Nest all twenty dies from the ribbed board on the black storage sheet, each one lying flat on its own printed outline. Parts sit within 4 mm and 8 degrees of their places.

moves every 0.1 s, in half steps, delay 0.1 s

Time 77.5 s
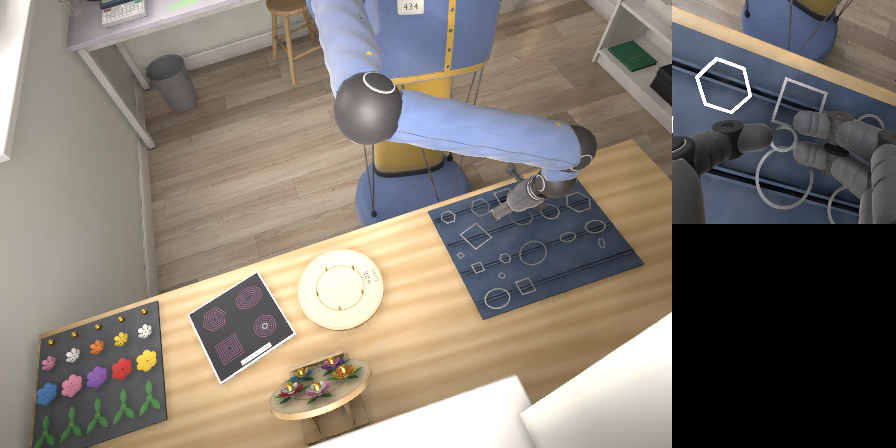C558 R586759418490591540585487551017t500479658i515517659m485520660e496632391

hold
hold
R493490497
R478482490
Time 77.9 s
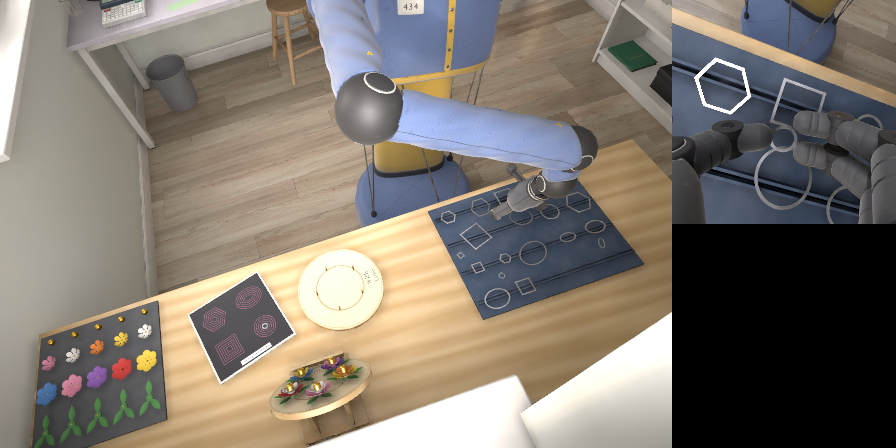C558 R586759418489591540585487551017t500479658i515517659m485520660e495632391

R452480479498502499500
R426484470496502498500e431476498
R408488461495500498500e415472500
R401492456495500498500e410474502
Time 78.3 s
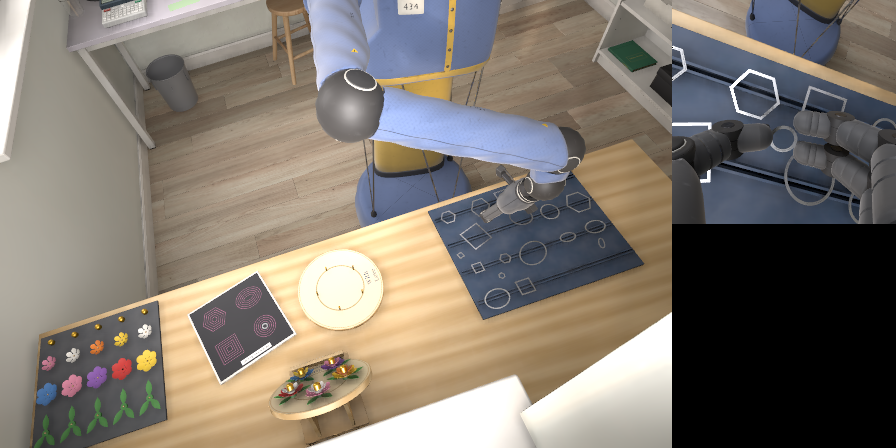C558 R574756413491592539585488551017t500479658i515517659m485520660e481627391

R399494456494500499500
R399494456492500499500
R400494458492500499500
R398496455494500499500e415478515
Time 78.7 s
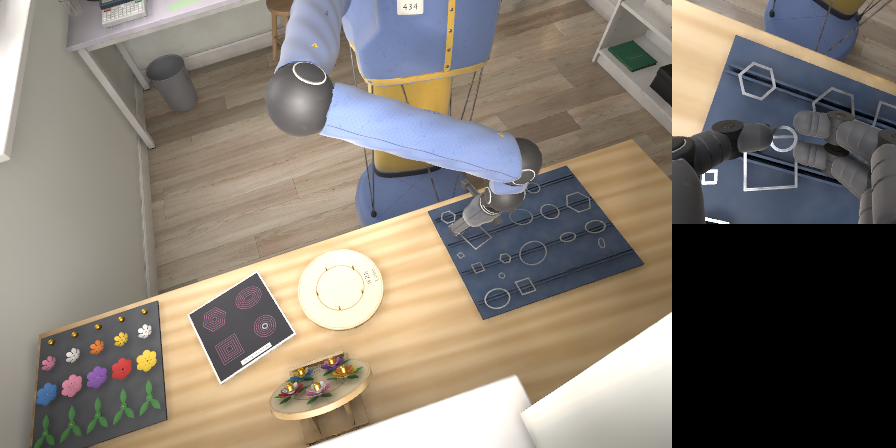C558 R552755403493594534585488551017t500479658i515517659m485520660e460623393

R398496455494500499500
R399494456492500499500
R399494457492500499500
R401494456492500499500e423484525
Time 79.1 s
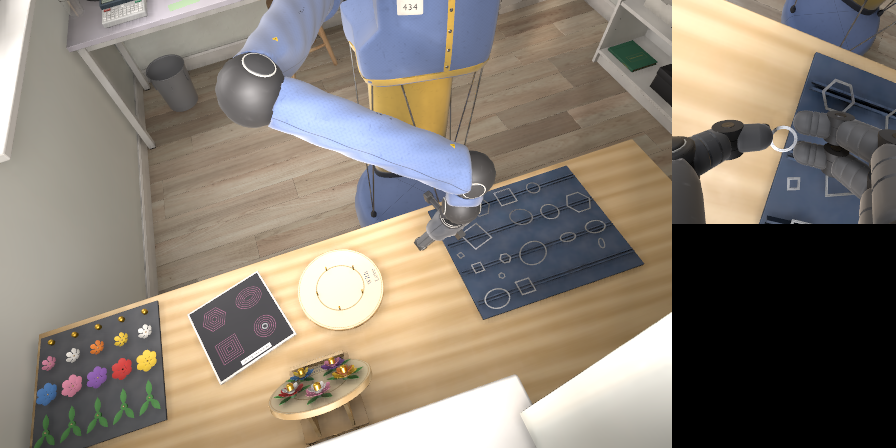C558 R530754393494596529585489552017t500479658i515517659m485520660e441619398

R401494456492500499500e429480528
R399494456492500499500
R399494456492500499500
R399494457491500500500
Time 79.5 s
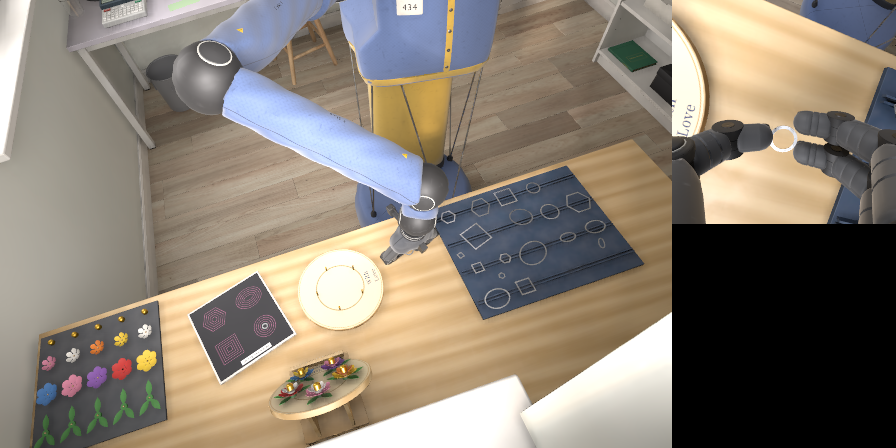C558 R508754383496597524585491552017t500479658i515517659m485520660e424615405

R397494457491500500500e433492534
R399496456492500499500e436490535
R399496456492500499500e427516536
R399498456494500499500e423536536
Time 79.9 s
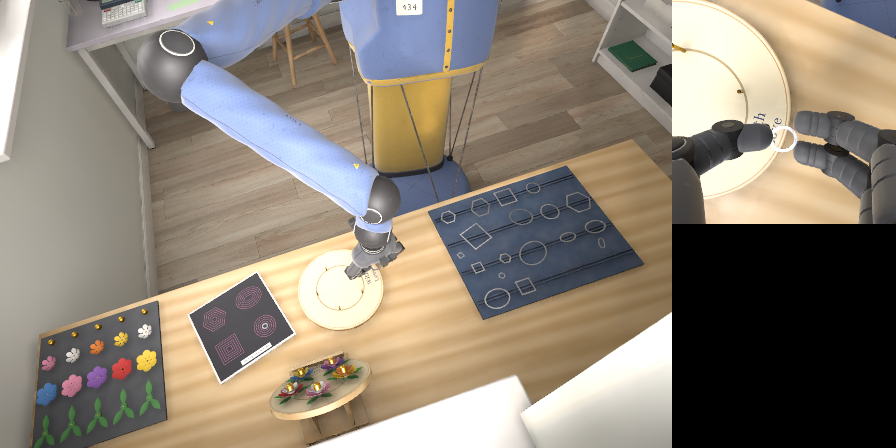C558 R486753373497598519585492552017t500479658i515517659m485520660e408615413

R399498457494500499500
R401498456492500499500
R399494456489500500500
R399496456491500500500e454502534
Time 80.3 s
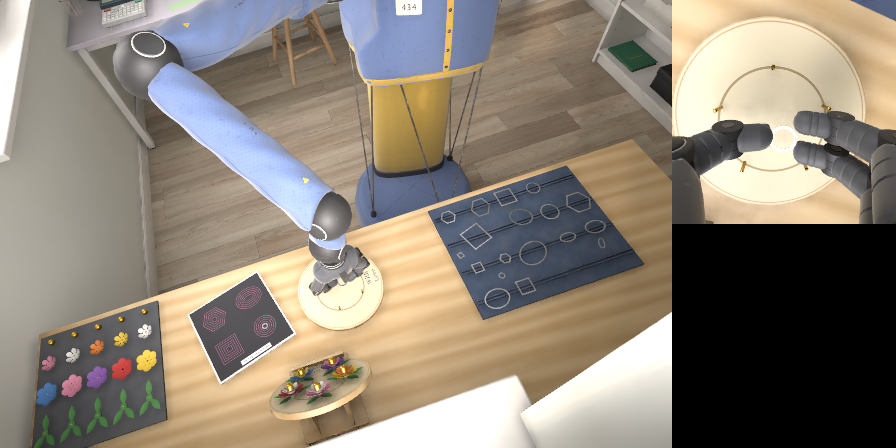C558 R467753365499599515585493552017t500479658i515517659m485520660e397618420

R401498456492502499500e452520534
R399498456492502499500e447536536
R397500457491500500500e455528533
R401504456491500500500
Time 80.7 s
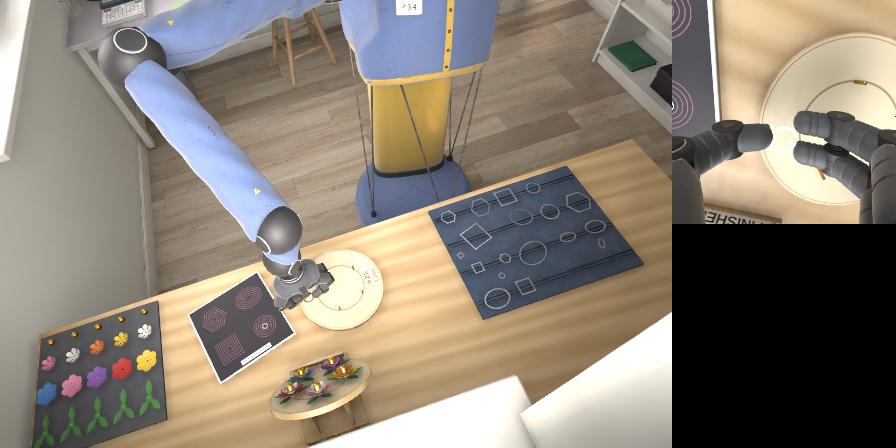C558 R445753355501600509585495552017t500479658i515517659m485520660e386621428

R411512459492500499500
R418520464492500499500e469544521
R433524473491500500500e476550514
R449526482e485536509
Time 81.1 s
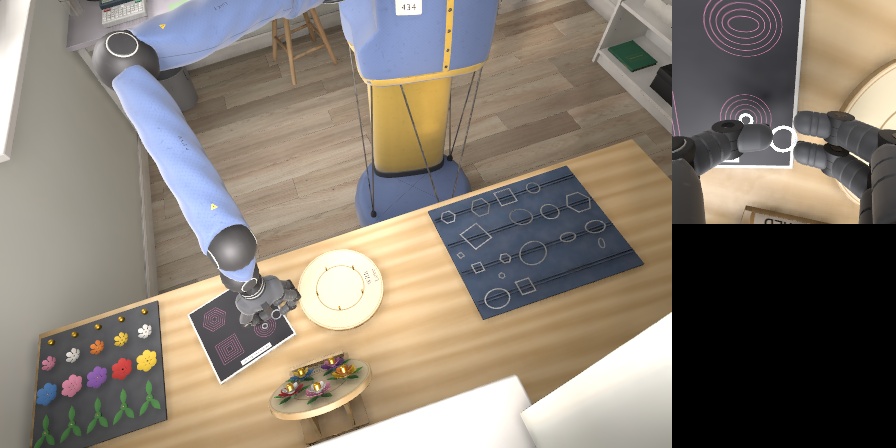C558 R425756346502600504585496553017t500479658i515517659m485520660e379626433

R474524489e499522497
R493518497497500501500e502512496
R500510500
hold
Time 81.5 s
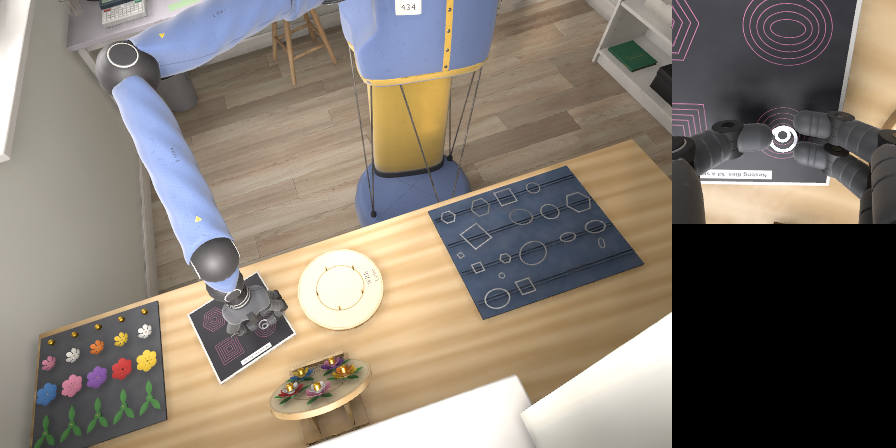C558 R417763343502600502585498552017t500479658i515517659m485520660e378631434

hold
R503496503
hold
hold
